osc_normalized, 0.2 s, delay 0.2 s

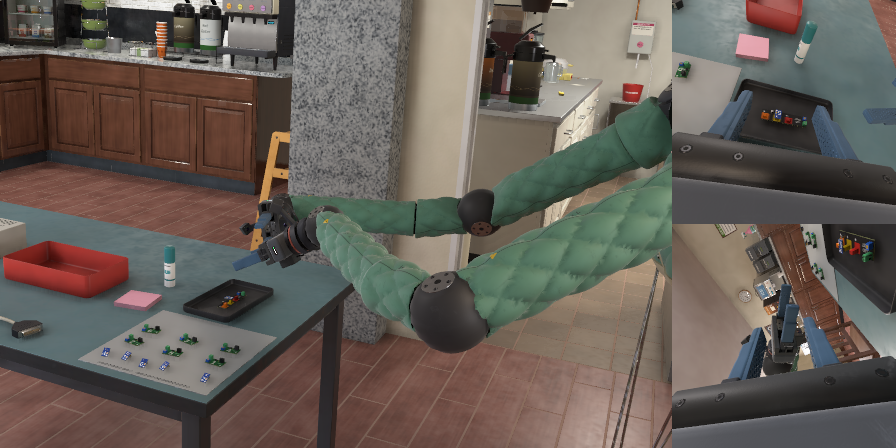R 987 -174 131, -3 100 -4, -18 -4 -98, 44. L 978 -44 119, 85 -18 -50, -20 -98 1, 70. Camera 514 1445 667, 18 -94 -28, -98 -20 6

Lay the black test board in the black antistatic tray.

[0.002, 0.003, -0.002, 0.000, 0.000, 0.000, 0.20, 0.003, 0.004, -0.003, 0.005, -0.001, 0.001, -0.27]
